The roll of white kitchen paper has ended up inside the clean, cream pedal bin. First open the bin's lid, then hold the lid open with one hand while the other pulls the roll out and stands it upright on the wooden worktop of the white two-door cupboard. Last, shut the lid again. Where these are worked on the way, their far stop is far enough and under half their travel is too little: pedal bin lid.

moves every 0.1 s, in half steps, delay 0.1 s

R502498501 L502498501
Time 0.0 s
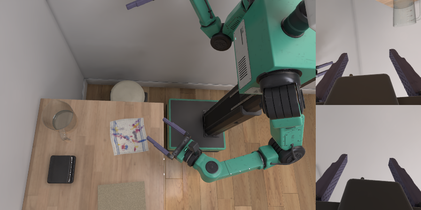C571 R490678408410518460534474410080e596704393 L524707293427527562435499424080e638691275

R509502494504496505500 L499490506506500499500
R516508482512488515500 L495480516514502497500
R523514470520480524500 L489466526524504496500
R531520458525472532500 L482454536532504494500
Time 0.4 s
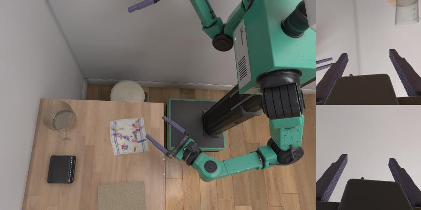C571 R493679404412513454544485411080e600704393 L522704296428522566434508425080e635692274

R535526451529466537500 L480448540535504493500
R537528448531466538500 L479446541536506494500
R538526450531466538500 L479446541537506493500
R538526450531466538500 L480446540537504493500
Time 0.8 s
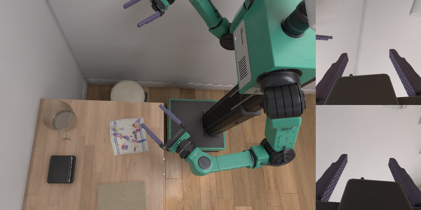C571 R500685393423503436563518425080e608705396 L517693305432508573432531433080e629695273

R537528455532470539500 L479452541537504490500
R536530464533478542500 L482462545537504485500
R536528475531486545500 L482470548539506479500
R537528483532490548500e520498491 L484474549538506476500
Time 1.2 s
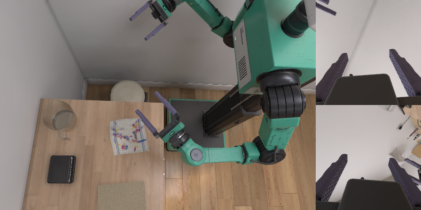C571 R507692385434498425563554444080e613705398 L513684314434494575435556448080e623697274

R536530484533492549500e518498490 L483478551536506475500
R534530483533492549500e516498493 L483480551537504474500
R530534486535492545500 L484490553536504473500
R524542491539494540500 L488502558531502470500
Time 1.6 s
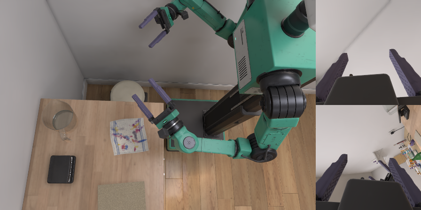C571 R514699381440495420541584465080e617705396 L508681325435486575447579469080e618700277

R521550497543496536500 L493514561528500466500
R518556497546498536500 L498522564525500464500
R517558499547498534500 L499526566524502465500
R514556500548498532500 L498528564524500465500
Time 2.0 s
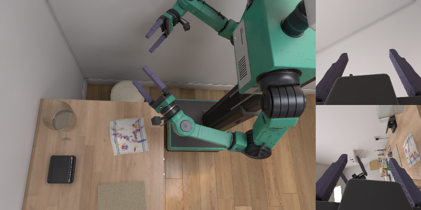C571 R518711380441506419516599496080e620704397 L507685339433489573470595487080e617701279

R511556505549498530500 L502532565520500463500
R510556511551496527500 L512538564515498465500
R509556520553494521500 L521542560511496467500
R509556524555492518500 L530544561507496469500
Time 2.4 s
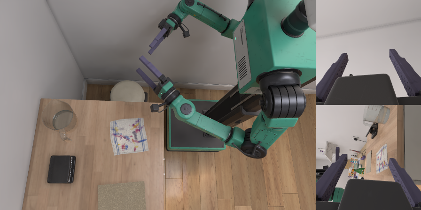C571 R519723383441525423496594533080e624703400 L508693353430498571496600499080e615701279

R506554528554492515500 L535542562505498470500
R504552528554492515500 L535540562506498471500
R502552527554492515500e510496506 L533542553506496471500
R501550529555494513500 L533550549505494470500
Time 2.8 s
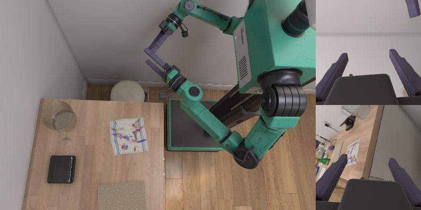C571 R520735389441547434483572567080e625702403 L515702367429510569517598504080e602696268

R498530537553496505482 L538550545499494471490
R496492549551502494500 L550540538494490475500
R492458559548508483500 L557532526489488479500
R488438565549514474500e442510530 L557528514487486483500
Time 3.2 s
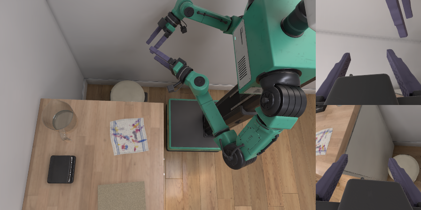C571 R519736397443567453483546587064e626702406 L523710374427523564534594504070e597696269

R484426568548516471500 L556524509486484484500
R483422569548518471500 L554524508484482483500
R488430565543516472500 L550522507486484484500
R492442554535514477500 L541516506488488488500
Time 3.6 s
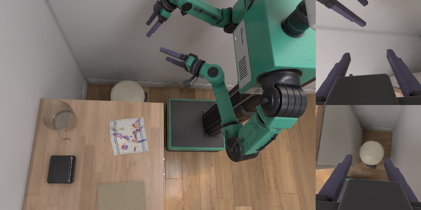C571 R515720413457590491502511599062e605703417 L536717376424540551546589499070e603701277

R495460535523510486500 L528510503493492493500
R499480513510504495500
hold
L504498498
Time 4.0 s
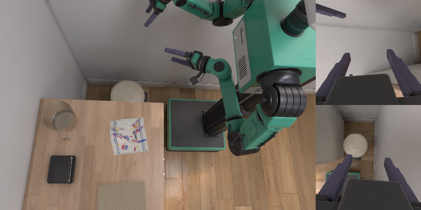C571 R515714418463593503507500600062e597701420 L539718377424544547549587497070e605702280

hold
hold
R503498499
R504498498
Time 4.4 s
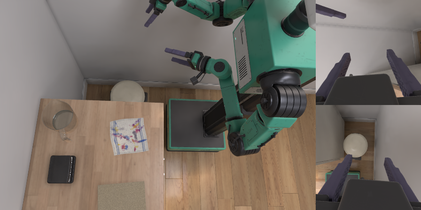C571 R515715418463593502507500600062e597701420 L539718377424544547549587497070e605702280

hold
R504498498
hold
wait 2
R503502499 L503502499
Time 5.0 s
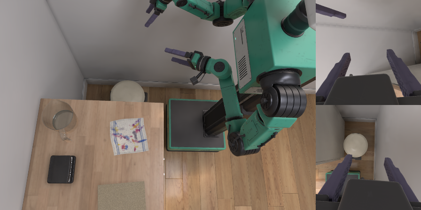C571 R515714418463593502507500600062e597701420 L539718377424544547549587497070e605702280

R503508499e497512498 L503510499e497512498
R501518498e494522499 L502518497e497522498
R501524498e496528500 L501524498e498530499
R501530498e497532501 L501530498e499534502
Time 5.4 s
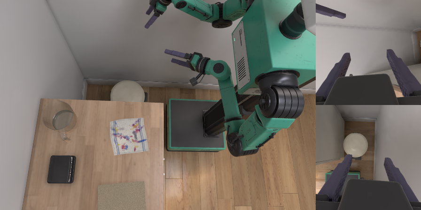C571 R515718418463593502507500600062e597705419 L539722377424544547549587497070e605706280

R503538499e500540500 L503538499e500540500
R503546499e503544499 L503546499e500542500
R503552499e504544500 L503552499e500542500
R503548499e503542499 L501548498e500542500
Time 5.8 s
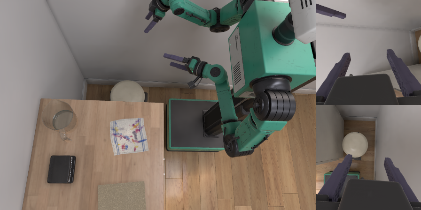C571 R515729418463593502507500600062e598714419 L539732377424544547549587497070e605714279

R501544498e500542500 L501544498e500542500
R501540498500500500500e498542499 L503540499e500542500
R503540499e497542501 L503540499e500542500
R503540499e499542502 L503540499e500542500
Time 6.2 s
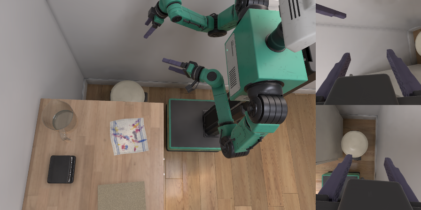C571 R515737418463593502507500600062e598721419 L539740377424544547549587497070e605721279

R503538499e497542501 L501538498e500542500
R501538498e498542499 L501540498e500542500
R501538498e498542499 L501540498e500542500
R501540498e500542500 L503542499e500542500
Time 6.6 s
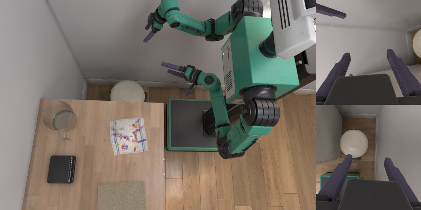C571 R515747418463593502507500600062e598732419 L539751377424544547549587497070e605733279

R503538499e499542502 L503540499e500542500
R503542499e500542500 L503542499e500542500
R503540499e500542500 L503540499e500542500
R501538498e498542499 L501538498e500542500
